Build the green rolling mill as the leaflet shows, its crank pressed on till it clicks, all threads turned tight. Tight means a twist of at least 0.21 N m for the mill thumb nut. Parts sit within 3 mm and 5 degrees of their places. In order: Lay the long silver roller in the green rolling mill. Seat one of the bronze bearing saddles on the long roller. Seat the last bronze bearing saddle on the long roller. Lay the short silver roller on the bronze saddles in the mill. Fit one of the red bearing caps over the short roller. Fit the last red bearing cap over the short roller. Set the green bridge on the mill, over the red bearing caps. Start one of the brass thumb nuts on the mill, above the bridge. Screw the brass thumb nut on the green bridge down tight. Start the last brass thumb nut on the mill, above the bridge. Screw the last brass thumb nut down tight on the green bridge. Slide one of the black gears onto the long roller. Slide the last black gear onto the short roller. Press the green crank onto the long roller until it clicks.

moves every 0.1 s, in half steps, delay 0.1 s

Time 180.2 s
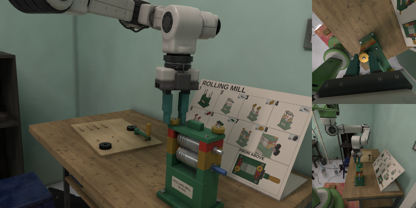C513 R516545403500600500599500514029e485473479

R500498502502560500500
R500498502502558500500
R500498502500558500500e504484497
R500498502500558500500
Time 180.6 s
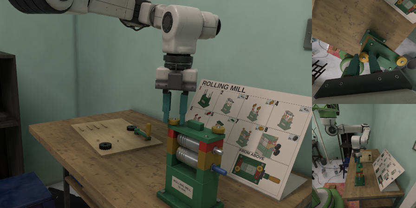C513 R516545403500600500596500472029e485471478

R500498502500558500500
R500498500500556498500
R500498500500556498500e502484498
R500500500500558500500
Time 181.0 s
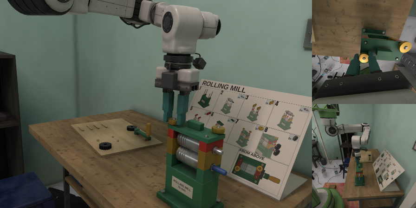C513 R516545404500600500580500440027e485470478

R500500500500558500500
R500498500500556500500
R500500500500500500500
hold
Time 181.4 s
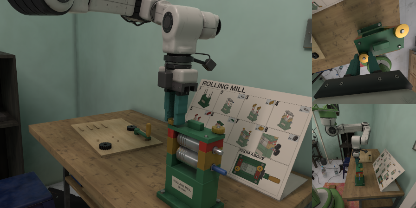C513 R516545403500600500557500418027e486468478

hold
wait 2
R500500500500500500500
R500500500500512500500
R500500500500526500500
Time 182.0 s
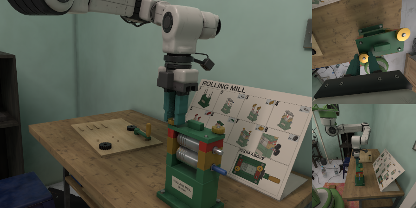C513 R516545404500600500561500421027e485469478

R500500500500534500500e504488497
R500500500500534500500
R500500500500522500500
hold
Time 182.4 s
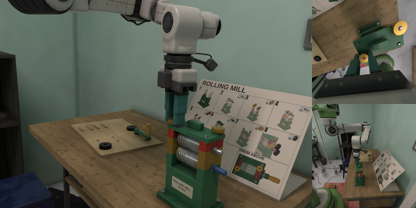C513 R516545403500600500543500410027e486467478

hold
R500500500500504500500
hold
R500500500500504500510
R500498500500504500508
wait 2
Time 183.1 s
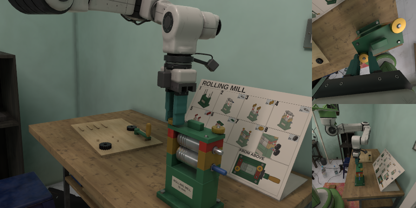C513 R516545403500600500542500409027e486467478

hold
hold
hold
hold
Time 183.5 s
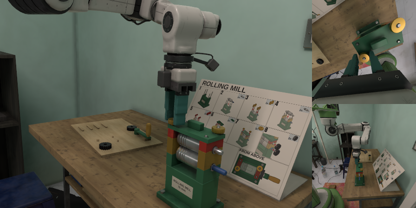C513 R516545404500600500541500409035e486467478

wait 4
R498500500
hold
R498500498
hold
hold
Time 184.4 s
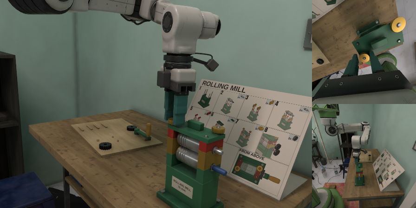C513 R516545403500600500541500409035e486467478

R500484500
R500470502
R501460514
R504460530
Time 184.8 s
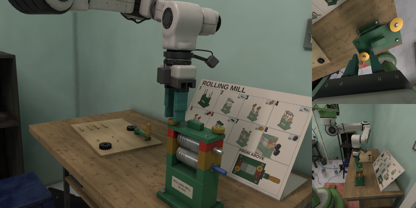C513 R516542404500600500541500409035e485465478

R508466560502496500500
R513474589506492499500e423472531
R513484612509488496500e416470526
R513490622513482493500e415472522
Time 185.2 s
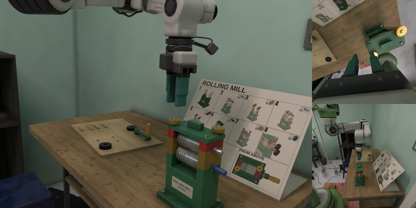C513 R518535416500600501543501410035e474460483

R513496628516478490500e422478516
R511500631520476488522e425482514
R507504631520472488500e434486508
R505506632521470485500e436492507
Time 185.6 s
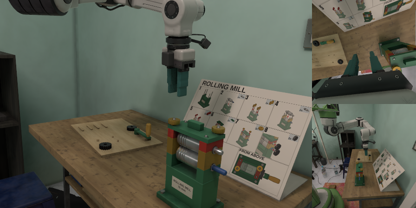C513 R521534445506599515558508419035e453454487

R499510631521468485500e444494504
R492512628523468485500e449496502
R486516628523468485500e451502502
R482520626521468485500e453508502
